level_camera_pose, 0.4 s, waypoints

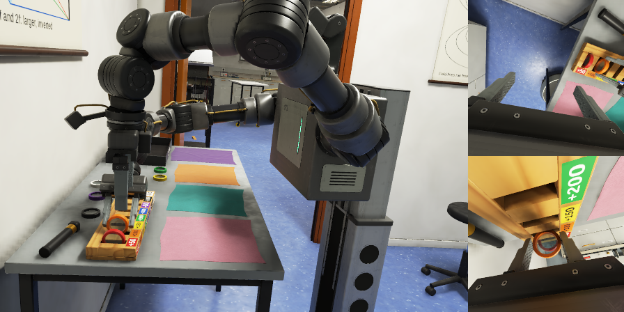R -249 406 851, 6 70 -71, 100 0 9, 51. L -182 251 659, 0 100 0, -18 0 98, 110. Base. Camera 464, 2 25 97, 100 -9 0
R438602463506570429600500509051 L454563415500600500482500598110 B500500500

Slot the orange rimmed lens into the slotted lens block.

R438603463507571430600500509046 L455563415
